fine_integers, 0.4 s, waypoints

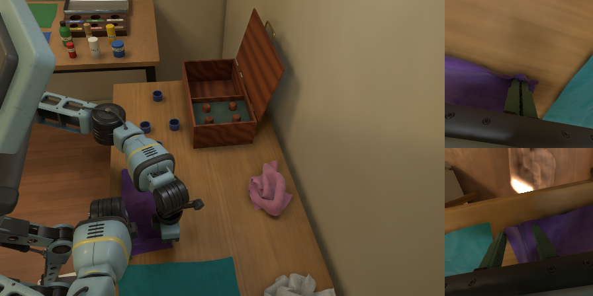R 410 -145 14, 8 3 -100, -2 100 3, 45. L 523 -131 14, -10 -1 -99, 1 -100 0, 2. Base. Camera 522 -625 959, 18 64 -74, 98 -20 7
41026,-14534,1369,-354,30582,470,4546,52262,-13131,1438,31327,227,-1582,202,0,0,0

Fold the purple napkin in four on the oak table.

40956,-13042,1071,-350,30586,478,3914,52240,-13130,1145,31338,215,-1645,443,3,10,0
